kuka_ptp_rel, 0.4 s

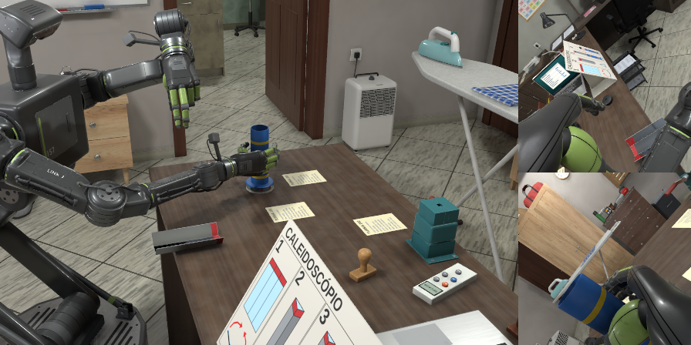R joints 64 -4 -76 58 135 5 16, 596 259 137, -2 100 0, 100 2 0, 70, tips 15 4 124, 21 89 126, 4 89 126, -13 90 122, -28 91 108. L joints 104 14 -61 82 90 -88 14, 470 -41 332, 1 0 -100, -54 84 0, 96, tips 15 12 123, 23 -106 124, 6 -106 125, -10 -40 67, -21 -39 60. Torso joints 288. Base. Camera 991 -1218 796, -23 87 -44, 97 26 0

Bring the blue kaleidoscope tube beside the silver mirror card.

R: GRIP(60.5)
R: SET_thumb({thumb_x -0.2, thumb_y 6.0, thumb_z -0.2})
R: SET_index({index_x 0.0, index_y -2.2, index_z 0.0})
R: SET_middle({middle_x 0.0, middle_y -5.2, middle_z 0.0})
R: SET_ring({ring_x 0.0, ring_y -5.6, ring_z 0.0})
R: SET_little({little_x -0.2, little_y -8.4, little_z 1.1})
L: GRIP(95.8)
